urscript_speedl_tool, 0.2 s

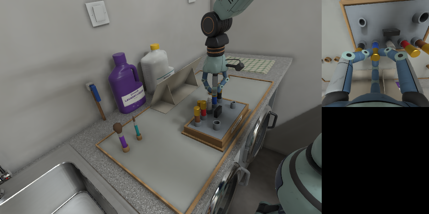R 168 349 601, 0 100 -1, -96 0 -27, 14, tips 0 -15 145, 13 8 145, -14 8 145. Base. Camera 475, -8 55 83, 99 15 0

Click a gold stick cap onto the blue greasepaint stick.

speedl(in_tool([0.000, 0.000, 0.016, 0.00, 0.00, 0.00]), a=5)
rq_move(255)
set_thumb([0.000, -0.032, 0.021])
set_index([0.035, 0.023, 0.033])
set_middle([-0.039, 0.024, 0.033])
set_base([0.000, 0.000, 0.00])
